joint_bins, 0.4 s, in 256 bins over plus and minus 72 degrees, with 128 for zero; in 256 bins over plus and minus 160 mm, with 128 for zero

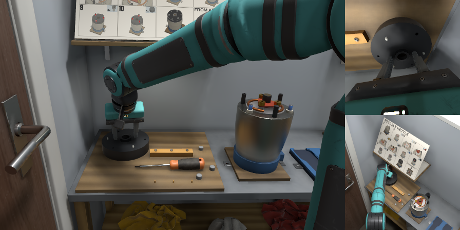R joints -57 -2 115 -13 49 36, 427 499 63, 30 16 -94, -47 88 0, 53. Base. Camera -226 185 451, 89 22 -41, 25 -97 3

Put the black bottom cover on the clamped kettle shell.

128 128 128 128 128 128 64 128 128 128
